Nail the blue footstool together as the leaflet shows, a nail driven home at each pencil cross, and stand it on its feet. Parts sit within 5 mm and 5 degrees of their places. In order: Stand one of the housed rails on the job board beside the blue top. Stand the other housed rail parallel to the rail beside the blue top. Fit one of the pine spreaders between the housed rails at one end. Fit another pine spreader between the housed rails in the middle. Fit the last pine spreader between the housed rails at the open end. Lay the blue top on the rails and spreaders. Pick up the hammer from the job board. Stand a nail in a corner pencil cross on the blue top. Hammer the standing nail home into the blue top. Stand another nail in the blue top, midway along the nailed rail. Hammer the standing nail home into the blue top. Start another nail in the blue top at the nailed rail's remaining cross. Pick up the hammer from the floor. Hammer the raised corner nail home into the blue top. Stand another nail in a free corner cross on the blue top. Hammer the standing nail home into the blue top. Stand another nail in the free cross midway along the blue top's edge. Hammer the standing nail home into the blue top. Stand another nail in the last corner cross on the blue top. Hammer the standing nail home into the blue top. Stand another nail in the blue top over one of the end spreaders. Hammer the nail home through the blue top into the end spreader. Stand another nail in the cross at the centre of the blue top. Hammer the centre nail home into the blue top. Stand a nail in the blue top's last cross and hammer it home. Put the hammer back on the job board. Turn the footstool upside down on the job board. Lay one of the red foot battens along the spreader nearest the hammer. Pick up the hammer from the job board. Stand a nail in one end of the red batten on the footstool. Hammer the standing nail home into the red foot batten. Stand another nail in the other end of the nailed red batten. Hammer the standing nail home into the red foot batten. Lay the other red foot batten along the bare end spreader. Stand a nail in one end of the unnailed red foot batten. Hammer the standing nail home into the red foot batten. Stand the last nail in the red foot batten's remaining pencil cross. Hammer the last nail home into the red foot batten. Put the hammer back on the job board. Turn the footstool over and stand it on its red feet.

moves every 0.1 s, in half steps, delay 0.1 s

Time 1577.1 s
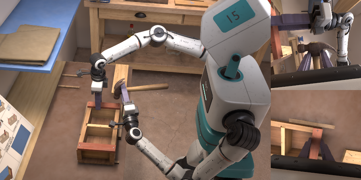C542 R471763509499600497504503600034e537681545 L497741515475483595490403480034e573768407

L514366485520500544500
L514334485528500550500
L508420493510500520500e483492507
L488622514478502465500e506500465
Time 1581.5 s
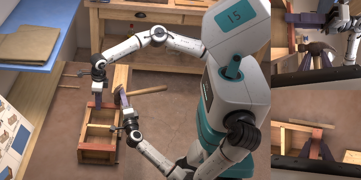C542 R471764509499600496504504600034e537681545 L499732514478475594502403475032e573768408

L514478498463500503500
L504568501448496483500
L499540498472498490500
hold
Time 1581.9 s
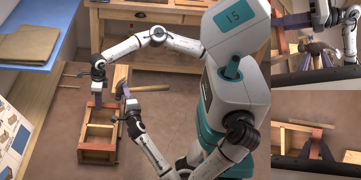C542 R471764509499600497504503600034e537681545 L500734513477500597501400500032e562759394

L500498500500500500500
hold
hold
L499448498527502512500
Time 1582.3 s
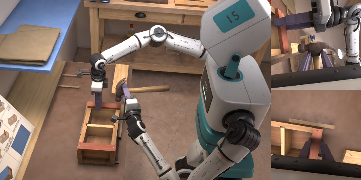C542 R471764509499600497504503600034e537681545 L500734513477500597501400500032e562759394

L498404494553504523500
L495426491541500518500
L495488497513498502500
L488628516482500462500
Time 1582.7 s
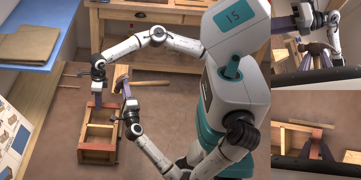C542 R471764509499600497504503600034e537681545 L500721512480473594511404475032e569765404

L483740526461500430500
L496578508487500479500
L514370483518500545500
L511334482530500549500
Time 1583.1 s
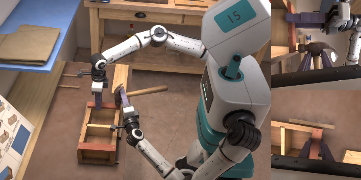C542 R471764509499600497504503600034e537681545 L499732513478480595502402480032e570766403

L506422492512500519500
L489616512481500468500
L483736526462500432500e505496463
L496574508490500480500e504500486
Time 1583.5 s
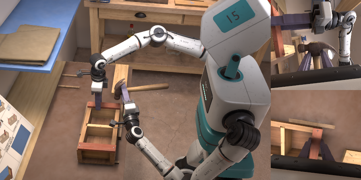C542 R471764509499600497504503600034e537681545 L498742515475488596489402485033e570766402

L514368483520500544500e497502518
L511334482528500550500
L508420491510500520500
L490620514478500465500
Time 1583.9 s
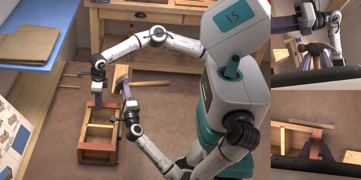C542 R471764509499600497504503600034e537681545 L500722512480473594511404475032e569766404

L481736527461500430500
L495574506490500480500
L515368483520502544500
L512334484528500550500e493502530
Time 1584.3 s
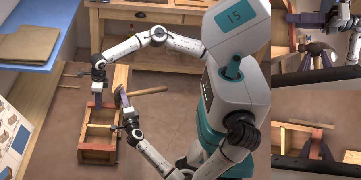C542 R471764509499600497504503600034e537681545 L499732513478480595502402480032e571766403

L506420494512500519500e490494507
L490618514481500466500e507498475
L481736525461500430500e506496465
L495574506490500480500e507502489
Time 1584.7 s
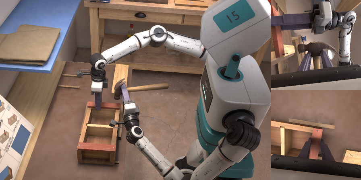C542 R471764509499600497504503600034e537681545 L498742515475489596488402486033e569765401

L515368483521500546500e500504521
L513334481528500550500
L508418491512500519500
L490618514481500466500
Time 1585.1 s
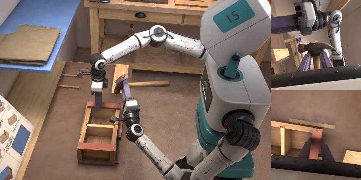C542 R471764509499600497504503600034e537681545 L500722512480474594511404475032e569766404

L481738527462500432500
L495574506490500480500
L514368483520500544500e495500516
L513334481528500550500
